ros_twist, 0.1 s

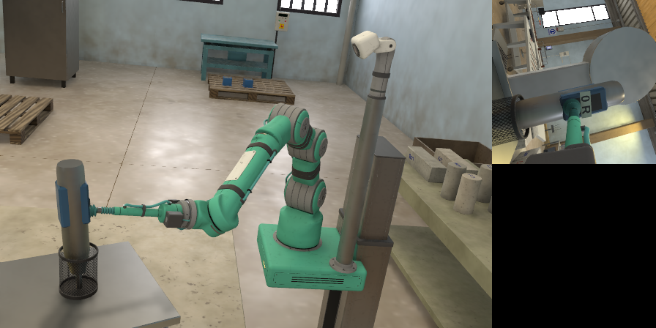R 665 594 1262, 92 36 17, -15 -7 99, 0. Camera 481 1622 1773, -12 -93 -35, -99 9 11

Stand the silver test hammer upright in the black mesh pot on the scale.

twist: {linear: {x: 0.007, y: 0.004, z: -0.006}, angular: {x: 0.00, y: 0.00, z: 0.00}}
gripper: {position: 0.040}
